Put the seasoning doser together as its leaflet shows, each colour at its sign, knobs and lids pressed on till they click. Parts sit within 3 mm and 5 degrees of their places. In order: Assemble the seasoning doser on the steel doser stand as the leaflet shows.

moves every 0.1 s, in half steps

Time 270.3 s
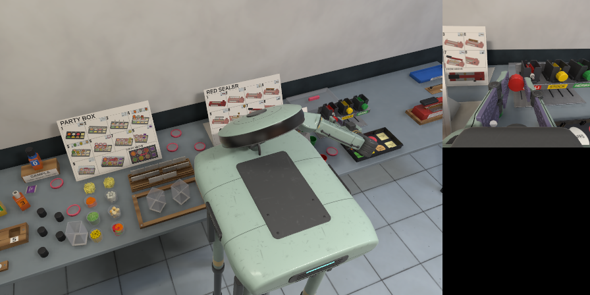C547 R642785569471521594596500529029e572742524

R567560529533490511500
R557552530529492511500
R539538529521496508500
R518522525511498505500
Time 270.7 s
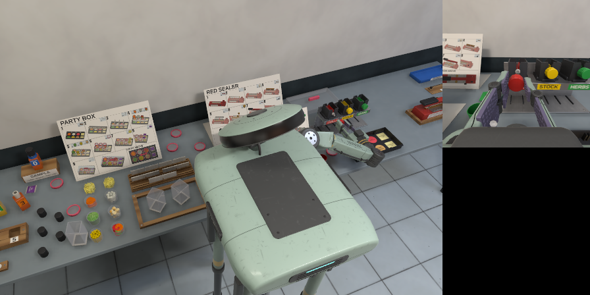C547 R653794575465501594594500535029e589760512

R503512518
R496504510502500501500
hold
R499502502
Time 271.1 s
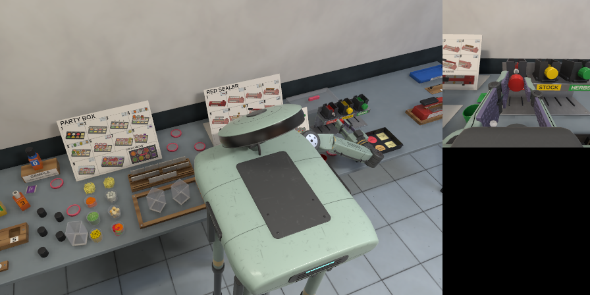C547 R653795576465500594594500535029e590763511

hold
hold
hold
R494500513499500502490
R489500529499498502490
